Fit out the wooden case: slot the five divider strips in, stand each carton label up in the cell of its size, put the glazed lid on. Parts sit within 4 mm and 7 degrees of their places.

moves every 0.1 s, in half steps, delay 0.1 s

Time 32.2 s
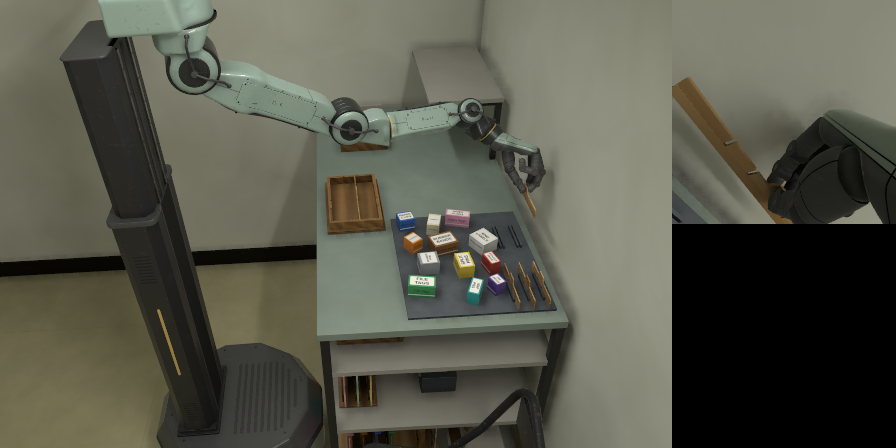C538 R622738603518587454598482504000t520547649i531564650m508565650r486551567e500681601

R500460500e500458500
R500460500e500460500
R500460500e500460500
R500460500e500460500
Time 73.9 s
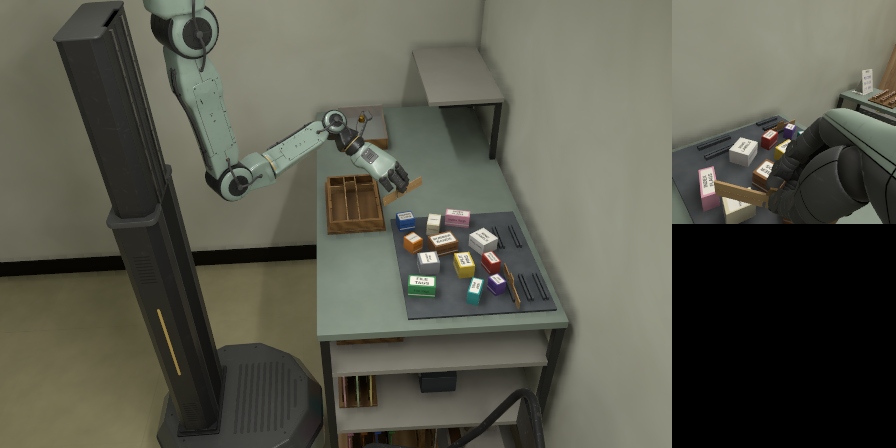C538 R532748625550586513546487412000t520547648i531563650m508565649r486552568e423711585

R421540573502530505500
R421538573502530505500
R421538573500530504500
R421538573500530504500
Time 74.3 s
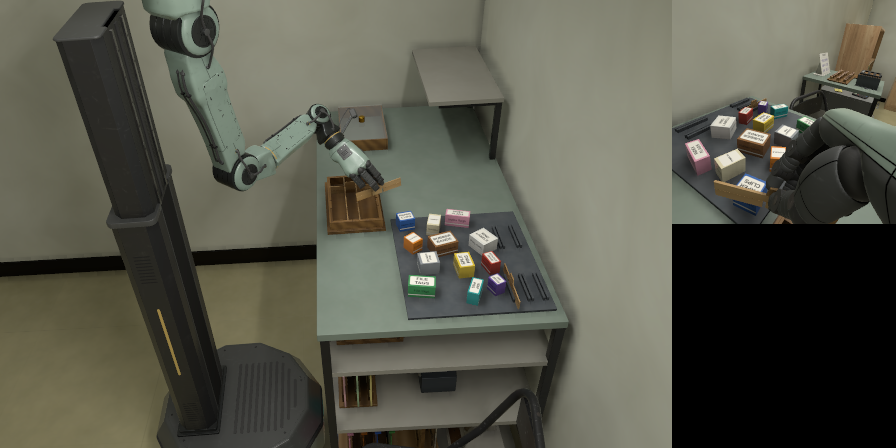C538 R515756640552585503525488404000t520547648i531563650m508565649r486552568e427709596

R424538570502528505500
R431538564502524505500
R448540547500518504500
R474542522500510504500
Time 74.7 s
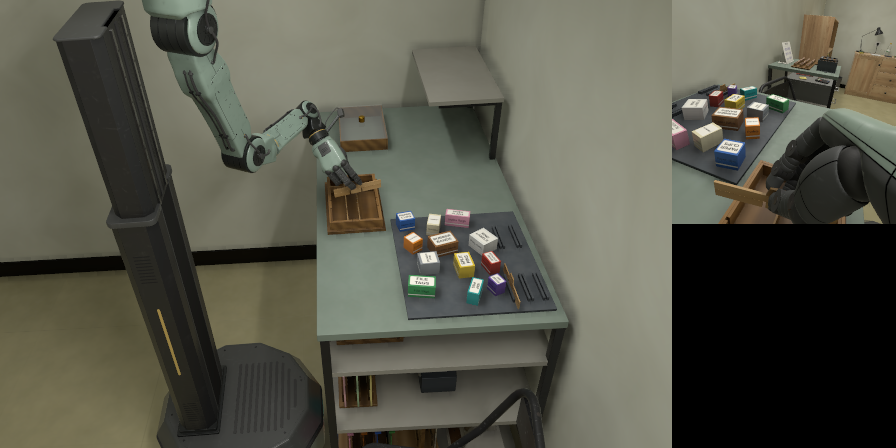C538 R502763652552585495508489401000t520547648i531563650m508565649r486552568e430706607

R493534508
R499514502
hold
hold
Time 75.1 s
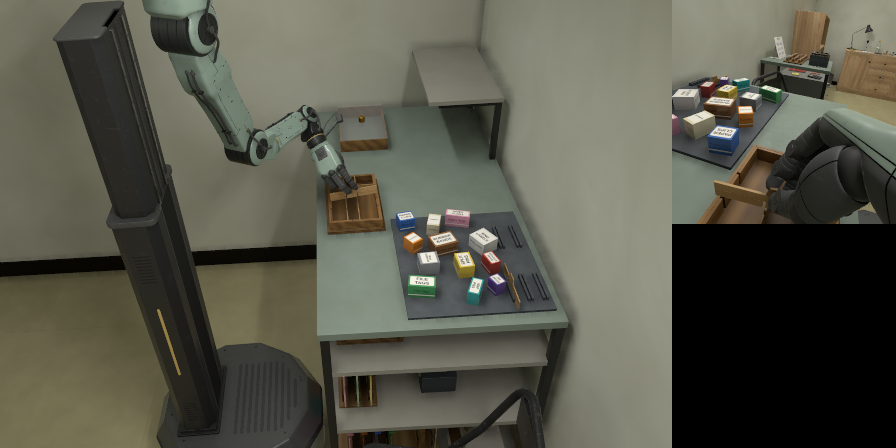C538 R500769654551586494505489401000t520547648i531563650m508565649r486552568e431704612

hold
R500502500502502501500
R500502500502504501500
R500500500502504501500
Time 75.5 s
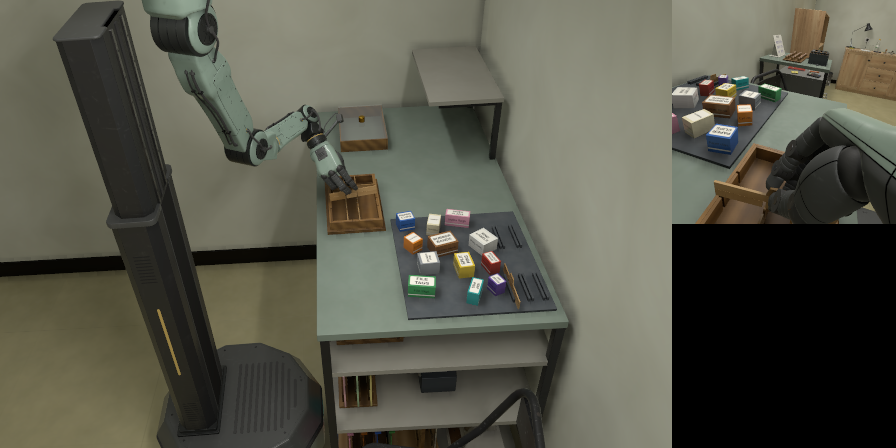C538 R500769654550586494504490401000t520547648i531563650m508565649r486552568e431704613

R500500500504504501500
R500502500504504501500
R500502500503504503500
R502500501502504501500
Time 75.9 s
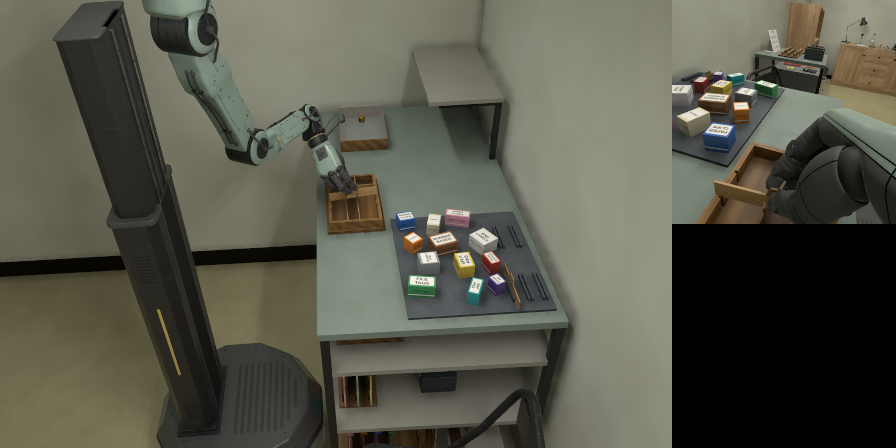C538 R500770654548587494501493400000t520547648i531563650m508565649r486552568e432704613

R502500501502504501500
R500502500504504501500
R500502500504504501500
R501502498502504501500
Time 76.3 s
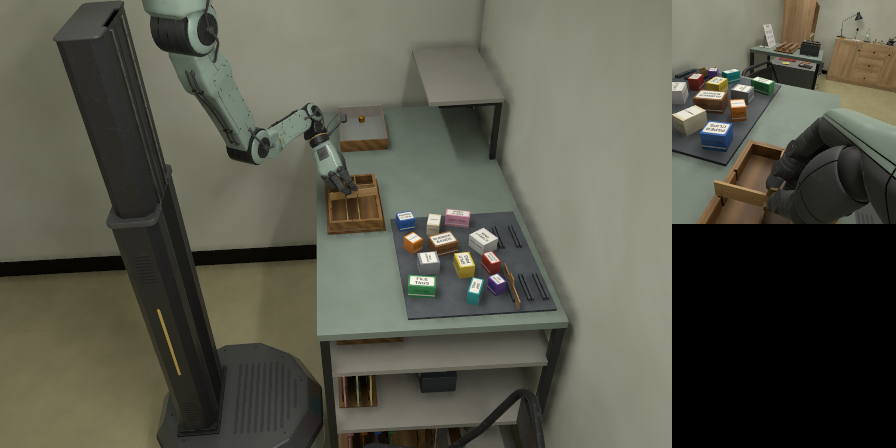C538 R500770654548588495498495400000t520547648i531563650m508565649r486552568e432703613

R500500500502504501500
R500500500504504501500
R502500501504504501500
hold
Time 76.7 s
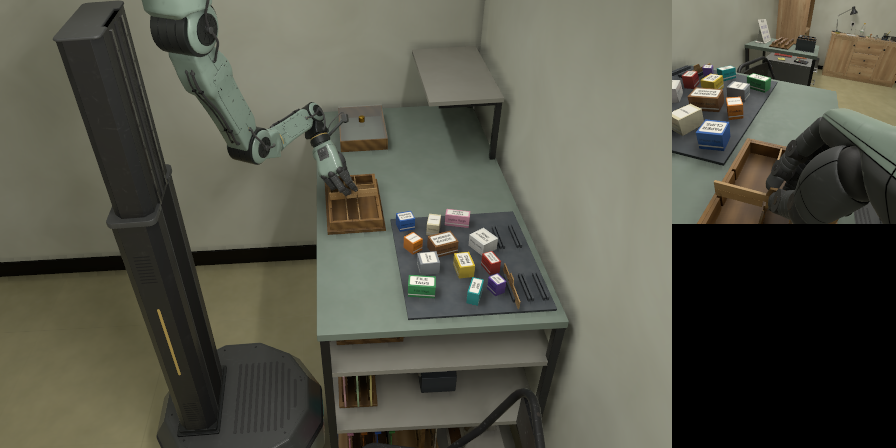C538 R500770654547588495495497400000t520547648i531563650m508565649r486552568e433703613

R500500500
hold
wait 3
R499500497
hold
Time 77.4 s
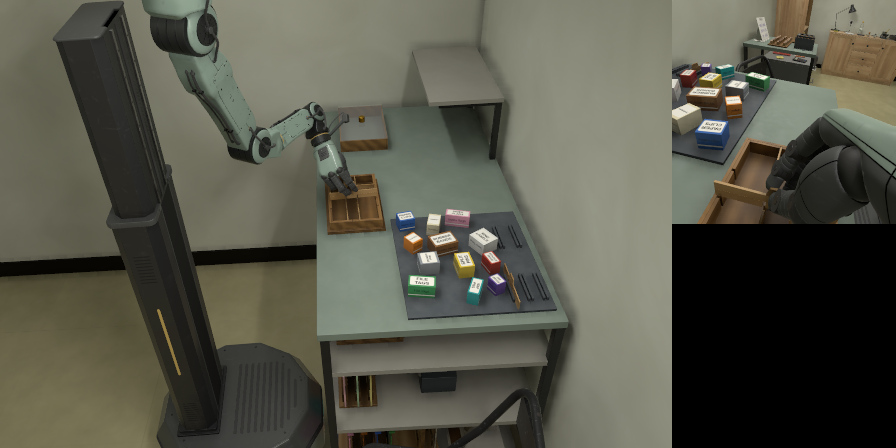C538 R500770654547588495495497400000t520547648i531563650m508565649r486552568e433703613

hold
hold
R502502501
R502504501
R502504501
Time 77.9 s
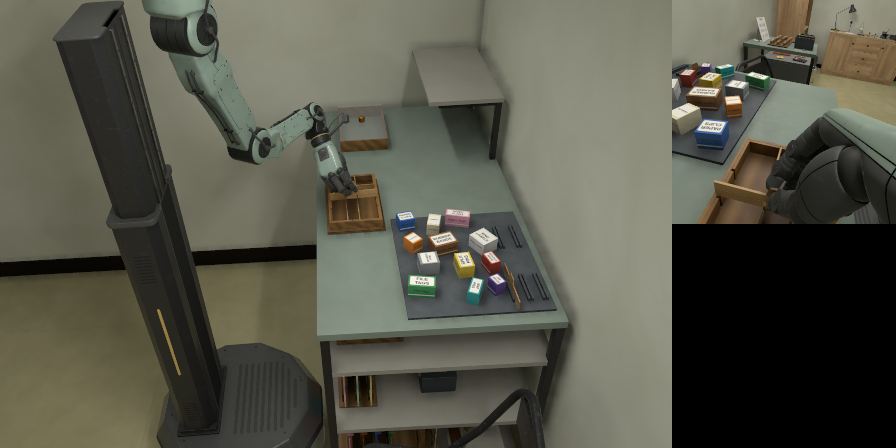C538 R500771654547588495495497400000t520547648i531563650m508565649r486552568e433703613

R500504500t504516494i497491496
hold
R498502499
R498504499
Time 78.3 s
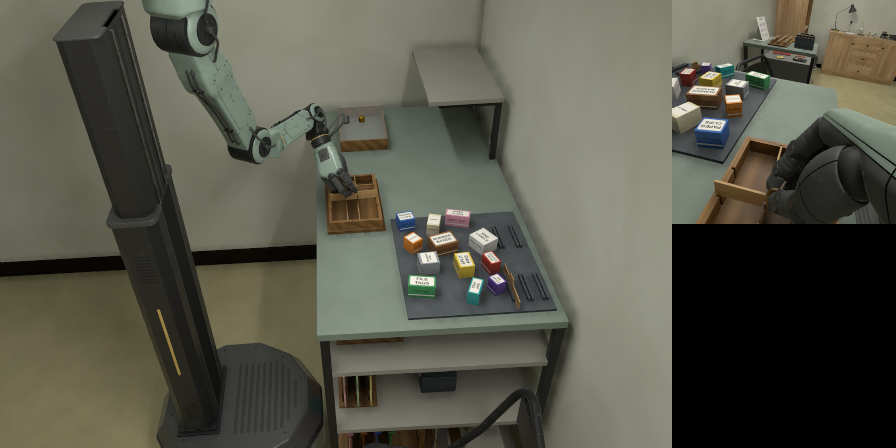C538 R500771654547588495495497400000t520547648i531563649m508565649r486552568e433703614

R498504499
R500504500
R501504498
R501504498
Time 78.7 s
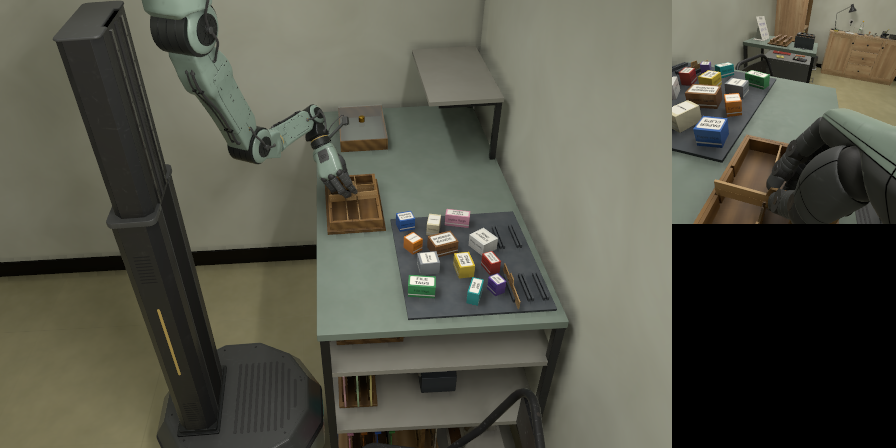C538 R500772654547588495495497400000t520547648i531563649m508565649r486552568e433703614

R500502500
hold
hold
hold
R500508500499500502500
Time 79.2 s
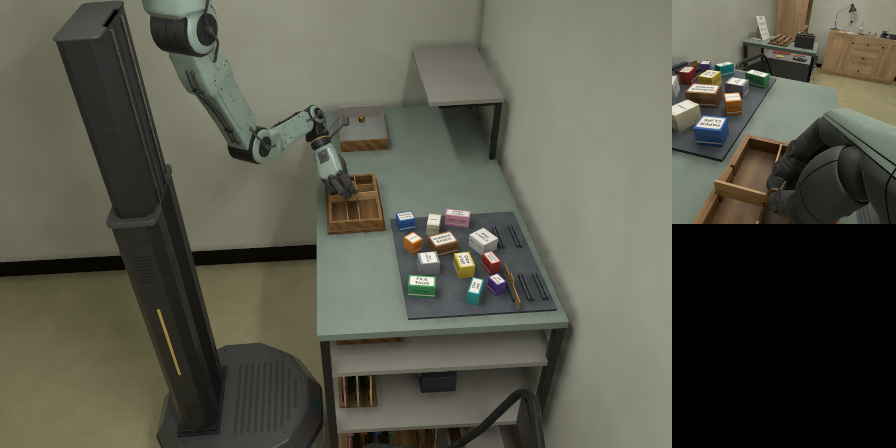C538 R500773654547588495495497400000t520547648i531563649m508565649r486552568e433703614

R502518501499500504500
R502520501498500506500
R502518501
R502510501501500503500
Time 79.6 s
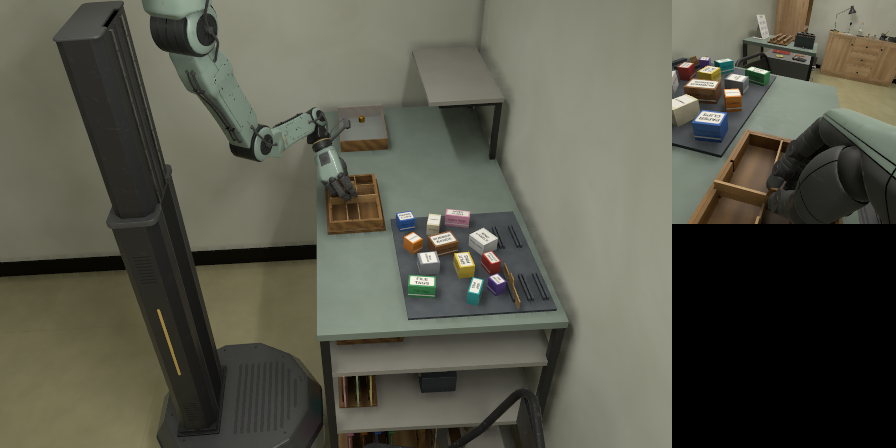C538 R500776654544589494495496400000t520547648i531563649m508565649r486552568e435702616

hold
hold
R498502499t503514495i498493497m500496498
Rt501506498i499497499m500498499
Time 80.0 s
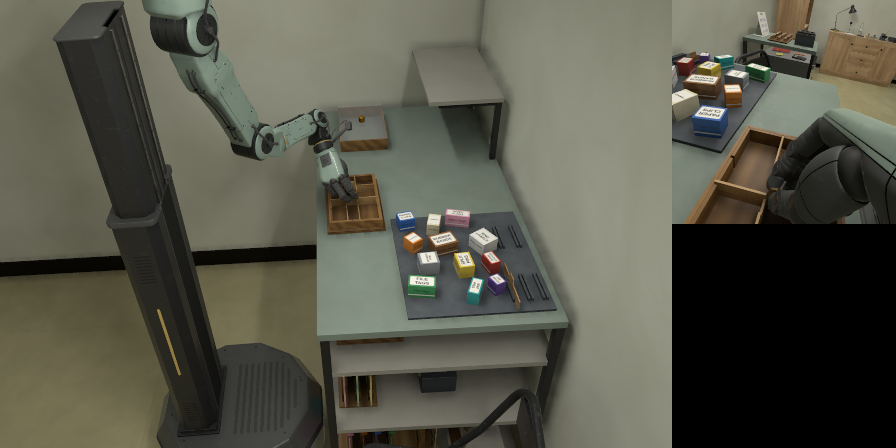C538 R500777654544590495495497400000t520547648i531563649m508565649r486552568e435702616

R500502500t500499500i500501500m499500500
Rm500501500
Ri500501500m500501500
R500496500t500499500i500501500m500501500
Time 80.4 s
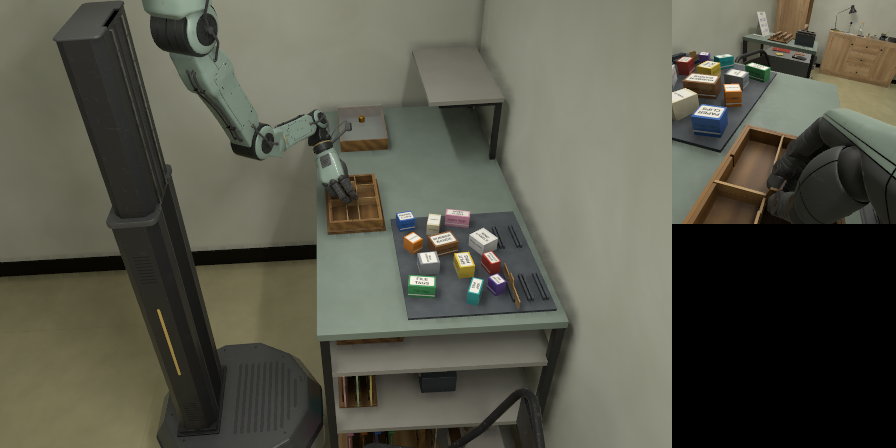C538 R500778654544590495495496400001t519545649i531564650m508566650r486552568e435702616

R500478500t500498500i500502500m500502500
R504458495500498500500t500494500i500507500m500506500r500499502
R526450478499490504500t500494500i500508500m500506500r500497507
R547454456498480506500t500496500m500505500r500497508
